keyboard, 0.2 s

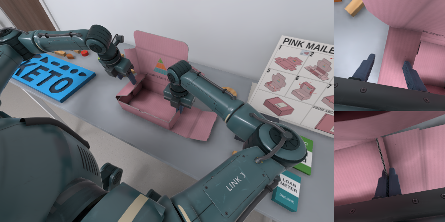R 46 504 389, 5 100 8, 88 -1 -47, 2. L -175 423 494, 14 95 27, 88 0 -47, 60. Base. Camera 1303, -1 80 61, 100 1 0

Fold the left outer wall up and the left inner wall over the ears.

R> x2 L> d9 f13 s4 i2 l1 z6
